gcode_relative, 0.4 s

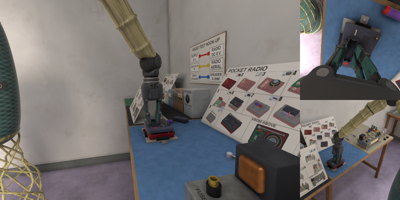R 698 164 66, 0 0 -100, 96 27 0, 25. Camera 755 -439 239, -11 98 -15, 99 10 -5

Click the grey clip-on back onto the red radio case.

G91 G1 X0.1 Y-0.2 Z-12.5 A0.5 B0.0 C0.2 S1.5
